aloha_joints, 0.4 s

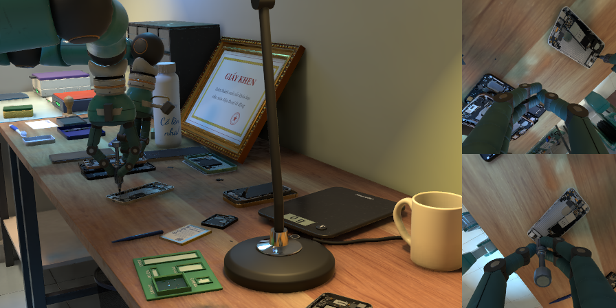R joints 117 53 -91 102 95 -75 98, 497 -85 65, 1 0 -100, 91 -42 1, 4, tips 0 -11 144, 12 10 146, -12 11 146. L joints 103 33 -65 59 -84 96 -90, 563 47 52, -28 -13 -95, -70 -65 29, 0, tips 0 5 145, 12 -3 147, -12 -5 146. Torso joints 382. Base. Camera 172 -1256 391, 43 87 -25, 90 -45 -2
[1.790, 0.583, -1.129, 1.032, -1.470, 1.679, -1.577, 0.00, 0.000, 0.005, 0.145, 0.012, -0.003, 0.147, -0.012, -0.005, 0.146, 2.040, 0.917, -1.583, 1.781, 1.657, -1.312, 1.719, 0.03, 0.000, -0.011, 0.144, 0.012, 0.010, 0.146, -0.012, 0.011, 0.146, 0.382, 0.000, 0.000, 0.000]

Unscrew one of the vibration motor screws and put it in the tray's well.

[1.790, 0.582, -1.129, 1.029, -1.470, 1.679, -1.578, 0.00, 0.000, 0.003, 0.144, 0.012, -0.001, 0.146, -0.012, -0.004, 0.145, 2.006, 0.927, -1.548, 1.789, 1.638, -1.329, 0.838, 0.00, 0.000, 0.009, 0.134, 0.012, -0.006, 0.138, -0.012, -0.006, 0.138, 0.382, 0.000, 0.000, 0.000]
